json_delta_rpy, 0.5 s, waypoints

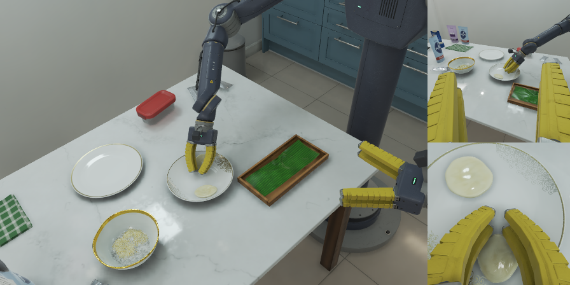R 783 -125 24, 53 37 -76, 57 -82 0, 13. L 646 354 332, 39 -92 -7, -91 -40 13, 110. Camera 1169 663 986, -37 -62 -69, -80 59 -10

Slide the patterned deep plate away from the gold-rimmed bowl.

{"right": {"position": {"x": -31.3, "y": -36.0, "z": -1.4}, "rotation": {"roll": 0.2, "pitch": 0.3, "yaw": 0.0}, "grip": 0.11}, "left": {"position": {"x": 0.1, "y": -0.1, "z": 0.1}}}
